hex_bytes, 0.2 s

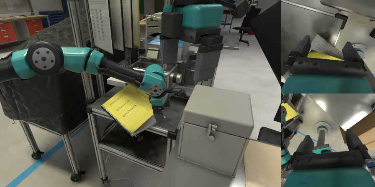R 84 112 319, 0 100 0, 44 0 -90, 94. L 98 457 652, 25 97 6, -39 15 -91, 94. Camera 517, -1 48 88, 100 2 0

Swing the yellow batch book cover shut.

80080080080080080000082A7E66B9800800800000
